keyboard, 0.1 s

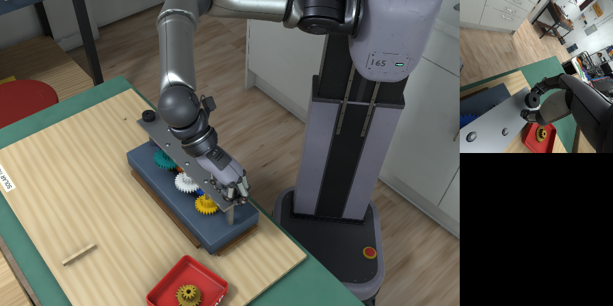R 1 720 563, -2 100 1, 82 2 -57, 35, tips 13 16 104, 20 64 105, 6 64 105, -9 34 55. Base. Camera 1730, 0 74 68, 100 -1 0

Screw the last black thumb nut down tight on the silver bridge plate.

> d1 s1 q12 x1
